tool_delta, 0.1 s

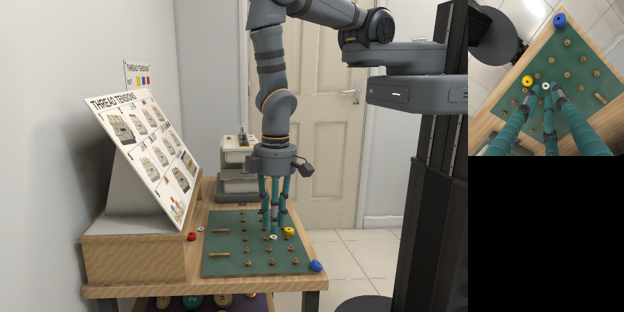R 90 363 681, -1 100 0, -7 0 -100, 28. Base. Camera 413, -1 26 96, 100 2 0

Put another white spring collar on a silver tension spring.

R500500517500501500500
